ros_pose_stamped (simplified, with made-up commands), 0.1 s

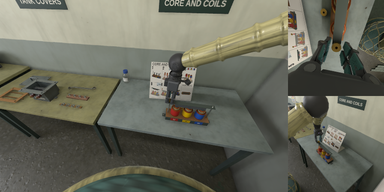R 639 -56 166, 1 -1 -100, -98 17 -1, 38. Base. Camera 132 14 643, 72 13 -68, 18 -98 0
pose: {position: {x: 0.6389, y: -0.0563, z: 0.1656}, orientation: {x: -0.642, y: 0.766, z: -0.006, w: 0.000}}
gripper: {position: 0.0380}
base: {forward: 0.0000, left: 0.0000, turn_left: 0.000}

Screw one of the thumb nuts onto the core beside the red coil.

pose: {position: {x: 0.6380, y: -0.0567, z: 0.1654}, orientation: {x: -0.803, y: 0.595, z: -0.007, w: -0.002}}
